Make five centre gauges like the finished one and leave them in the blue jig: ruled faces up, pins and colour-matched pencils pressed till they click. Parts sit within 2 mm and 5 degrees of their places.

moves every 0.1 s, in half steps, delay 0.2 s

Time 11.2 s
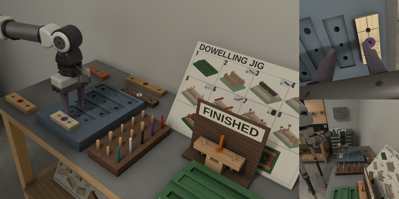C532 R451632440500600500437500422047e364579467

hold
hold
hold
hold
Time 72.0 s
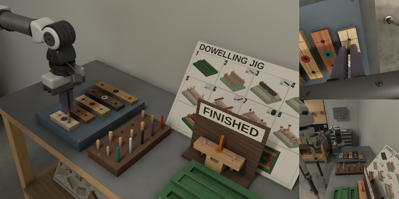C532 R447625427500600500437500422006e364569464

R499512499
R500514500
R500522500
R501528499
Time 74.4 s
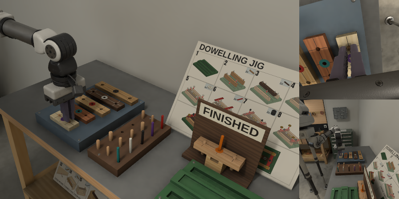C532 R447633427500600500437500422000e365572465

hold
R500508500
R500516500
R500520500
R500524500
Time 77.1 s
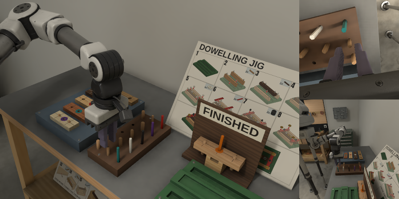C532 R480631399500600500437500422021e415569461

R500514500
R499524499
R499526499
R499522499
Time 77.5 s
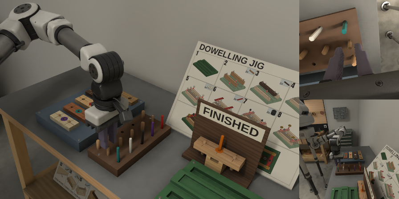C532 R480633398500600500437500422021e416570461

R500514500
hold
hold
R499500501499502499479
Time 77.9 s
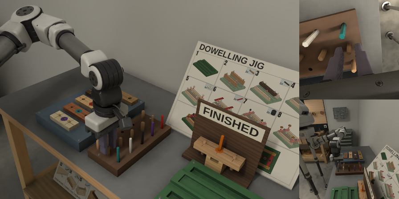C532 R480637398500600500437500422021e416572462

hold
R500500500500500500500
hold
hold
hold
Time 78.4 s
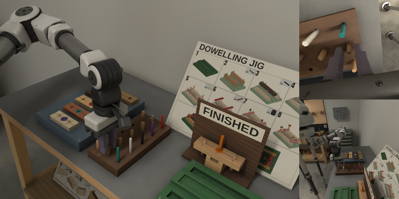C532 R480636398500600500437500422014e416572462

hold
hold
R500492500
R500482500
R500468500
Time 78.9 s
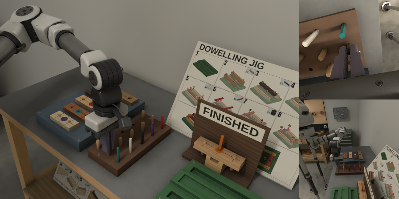C532 R480636398500600500437500422006e416572462

R500458503
R492452511
R480452526
R465464547
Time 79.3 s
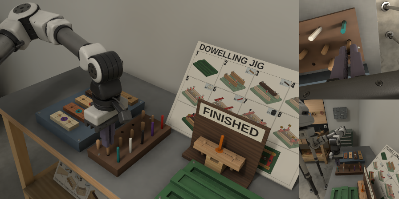C532 R480629399500600500437500422006e413568461

R453480566
R444492577
R440498581
R440502581
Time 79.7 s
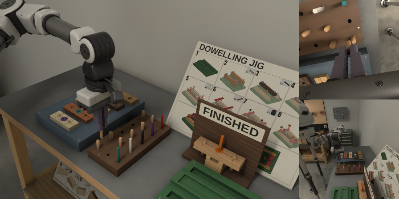C532 R472623410501600500437500422006e397569466

R440502584
R440502584
R440502581
R443502578
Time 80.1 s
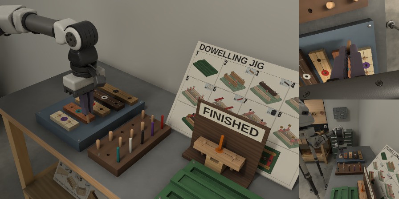C532 R459623427501600500437500422006e376574468

R447502574
R455506560
R467510546
R480510526
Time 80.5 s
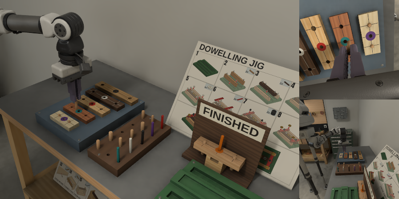C532 R447623443501600500437500422006e359579465

R493506510
hold
hold
R501506499
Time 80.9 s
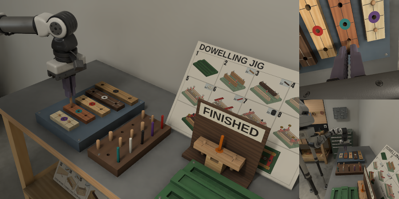C532 R444625448500600500437500422006e356581465

R501510499
R501512499
R500514500e503514503
R500522500
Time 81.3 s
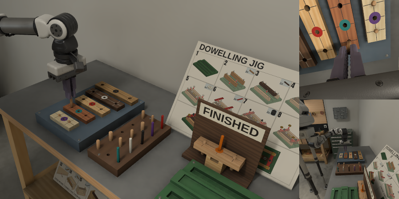C532 R444627448500600500437500422006e356582465

R500528500
R500530500
R500530500
R501524499
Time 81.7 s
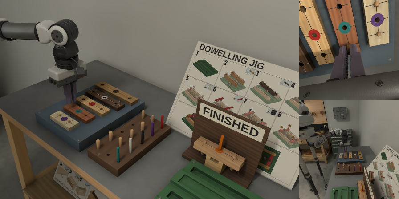C532 R444632448500600500437500422006e356585466

R500518500500500500510
R500510500500500500508
hold
hold
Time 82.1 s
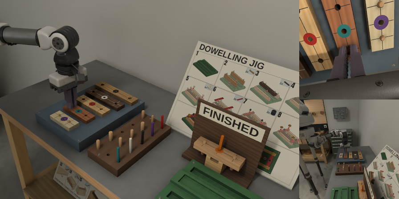C532 R444636448500600500437500422012e356587466

R500498500
R500488500
R500480500
R500484500
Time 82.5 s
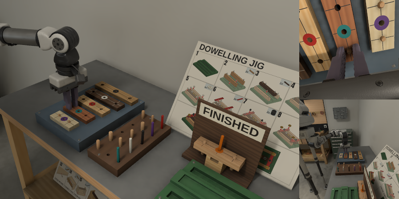C532 R444635448500600500437500422014e356587466

R500492500
hold
hold
R500500500500500500486
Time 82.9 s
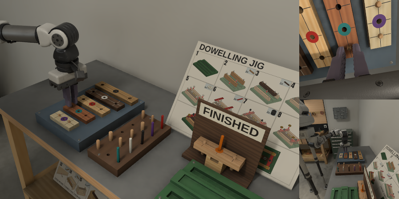C532 R444633448500600500437500422014e356585466

hold
hold
hold
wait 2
R500502500
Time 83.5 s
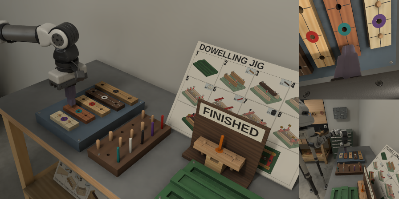C532 R444633448500600500437500422000e356585466

R500510500
R500518500
R500522500
R500526500
R500532500
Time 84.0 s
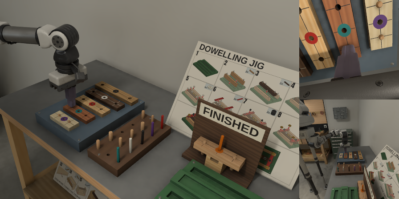C532 R444634448500600500437501422000e356586466

R500536500
R500538500
hold
hold
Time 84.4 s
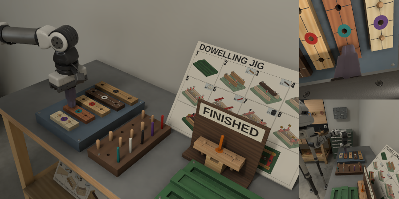C532 R444635448501600501437502422000e356586466

R500516500
R503498500496500501521
R525488497
R551484491
R578486486
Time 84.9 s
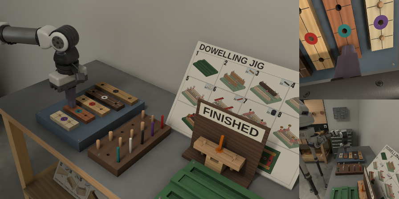C532 R445634448500600500437500422000e358586466

R595494486
R602496485
R606498483
R606496483
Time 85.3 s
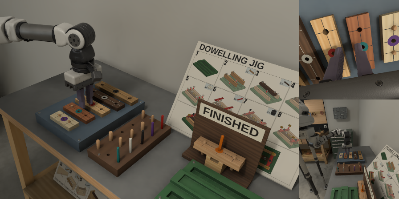C532 R462632445500600499437499422021e378582470

R606498483
R607498485
R607498485500500500500
R603498483
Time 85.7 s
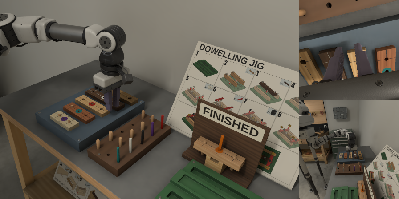C532 R484631442500600499437499422021e401580468

R597498483
R580500486501500499500
R562504491
R535504495
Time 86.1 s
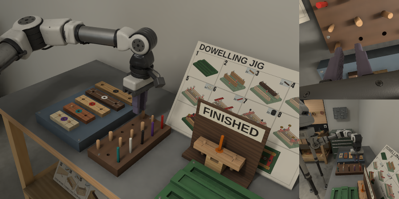C532 R505630438499600499437499422021e420580462

R514504500
hold
hold
R500500500
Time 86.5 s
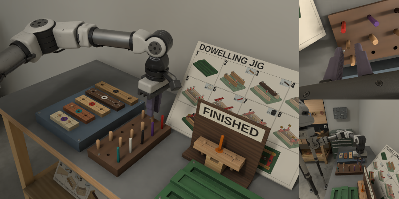C532 R511631437500600500437500422021e424581461

hold
R500502500
R500510500
R500520500
R500524503
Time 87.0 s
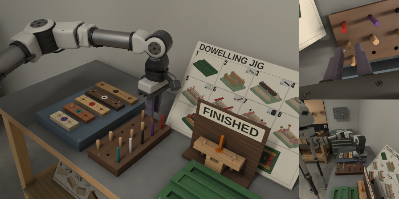C532 R511632437500600500437500422021e424581461

R500520503
R500512500
hold
hold
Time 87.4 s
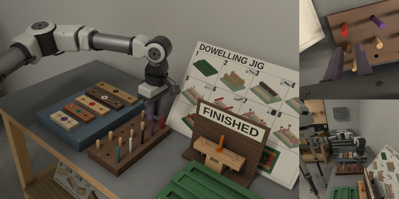C532 R511636438500600500437500422021e424583461

R500500500500500500479
hold
hold
hold
hold
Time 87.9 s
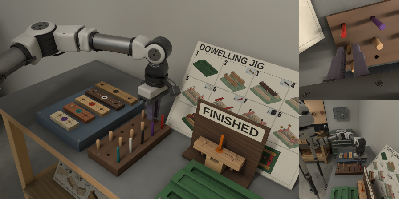C532 R511636438500600500437500422007e424583461

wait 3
R500492500
R500482500
R500468500
R494462500e499490499
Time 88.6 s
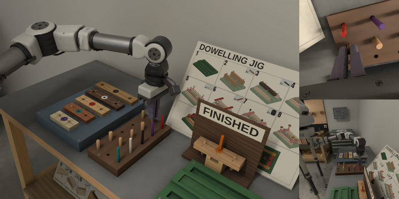C532 R511634438500600500437500422006e424582461

R472470500
R443482501
R419488499
R407488498
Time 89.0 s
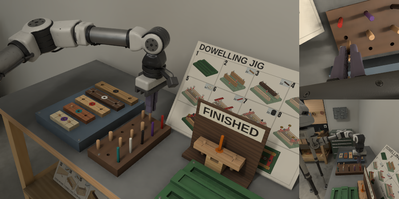C532 R506628437500600500437500422006e419580463

R401488498
R398488498
R398488498
R400488497
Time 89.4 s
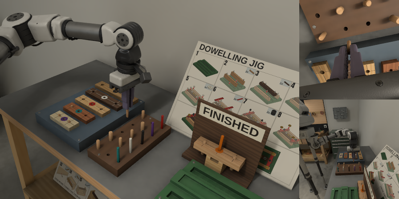C532 R486626437501600500437500422006e401578468

R404490498
R411492500
R425498499
R443504498500500500500
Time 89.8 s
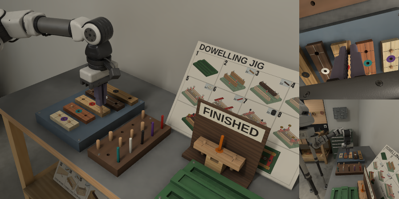C532 R466624437500600500437500422006e382578469

R467506499
R489504500
hold
hold
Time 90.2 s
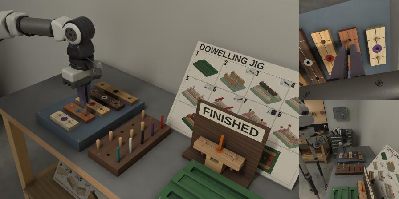C532 R458625437500600500437500422006e374579469

hold
R500506500
R499510499
R499512499
R500514500
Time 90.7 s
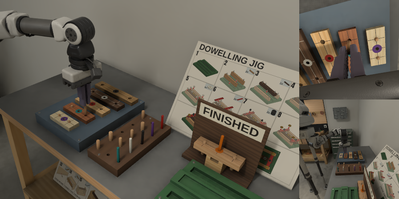C532 R458625437500600500437500422006e374579469

R500522500
R501528499
R500532500
R500530500
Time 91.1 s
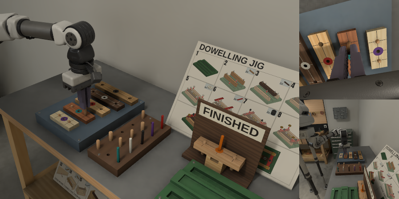C532 R458629436500600500437500422006e374581469

R500526500
R501518499500500500510
R500510500500500500508
hold
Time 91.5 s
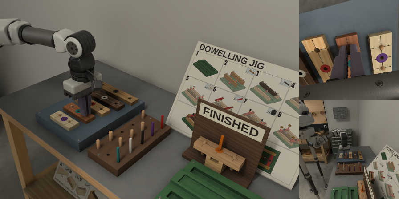C532 R458635436500600500437500422006e374584470

hold
R500498500
R500490500
R500480500
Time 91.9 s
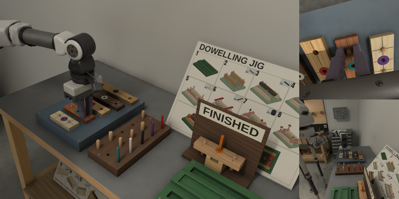C532 R458636436500600500437500422014e374584470

R500484500
R501492501
hold
R500500500500500500486
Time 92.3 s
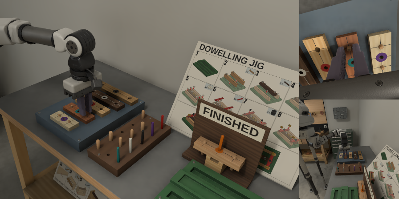C532 R458633436500600500437500422014e374583469

hold
hold
hold
hold
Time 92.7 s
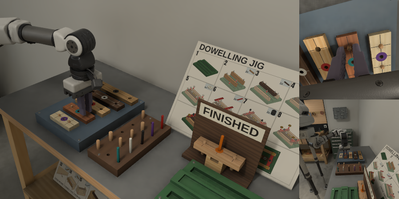C532 R458633436500600500437500422014e374583469

hold
R500504500
R500512500
R500520500
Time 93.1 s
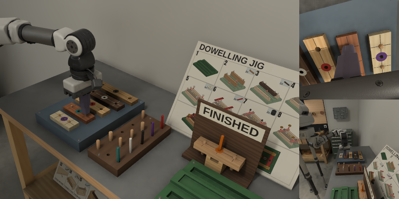C532 R458633436500600500437500422000e374583469

R500522500
R500528500
R500536500
R500538500
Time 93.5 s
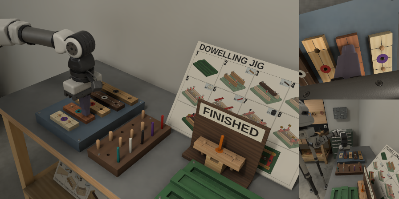C532 R458634436501600500437501422000e374583469

hold
hold
R499516501
R500496497497500503523
R511488477
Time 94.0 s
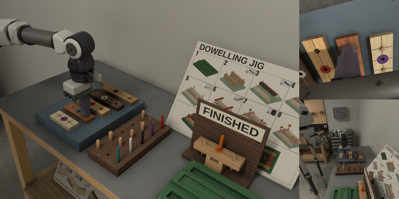C532 R458635436501600501437501422000e374583469

R522480452
R533484426e568482502
R541490415e583484500
R543494408
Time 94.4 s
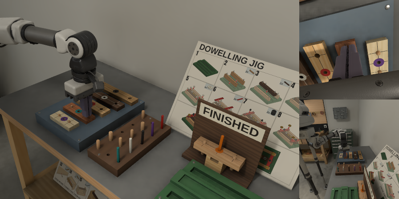C532 R461632430500600500437500422016e382580470

R540494410
R535496425
R528500443
R515502467
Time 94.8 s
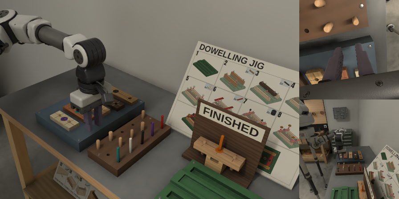C532 R469631411500600500437500422023e401576467

R505502486
R501502499
hold
hold
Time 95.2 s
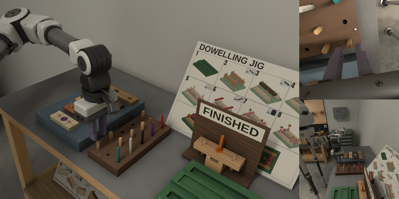C532 R472631405500600500437500422023e406575466

hold
R499512499
R499524499
R499528499
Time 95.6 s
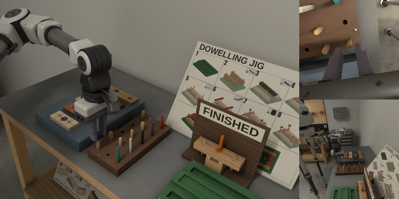C532 R472632405500600500437499422023e406576466

R499522499
R499512499
R500504500
hold
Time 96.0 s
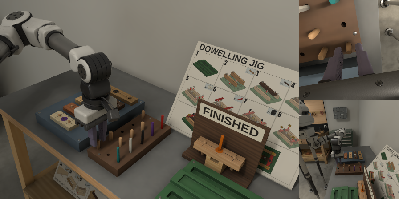C532 R472636405500600500437499422023e406578467

R500500500501500499477
hold
hold
hold
hold
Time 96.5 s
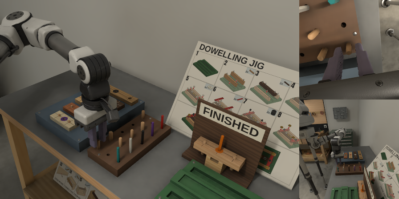C532 R472636405500600500437500422023e406577466

hold
hold
hold
hold
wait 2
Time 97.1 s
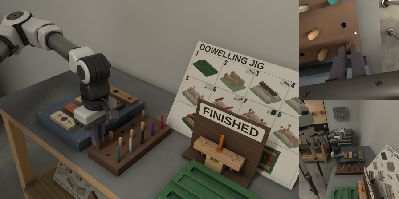C532 R472636405500600500437500422008e406577466

hold
R500494500
R500484500
R501468501
R500460506
R488466533
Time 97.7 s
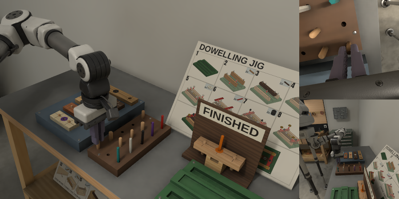C532 R472633405500600500437500422008e406576466

R475476563
R467480588
R463480601
R460478607
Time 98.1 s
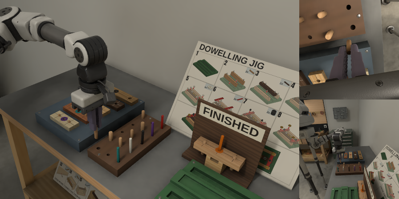C532 R468627416501600500437500422008e394576468

R460476607
R460476607
R460478607e423488487
R462484602499500501500e432482484
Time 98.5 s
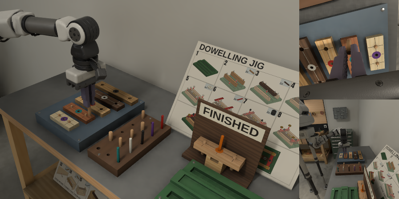C532 R460622438501600500437500422008e375579469

R464492597
R474514572
R484532545
R493528521
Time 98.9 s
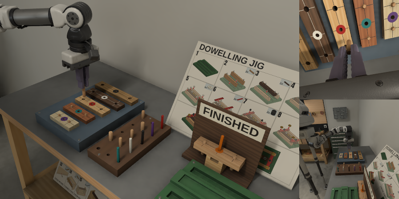C532 R452621458500600499437499422008e363578466

R499514507
R500504500
hold
hold
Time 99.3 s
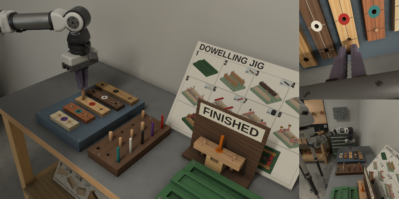C532 R451625461500600499437500422008e362580466

R500504500
R499508499
R499512499
R500516500
R500522500
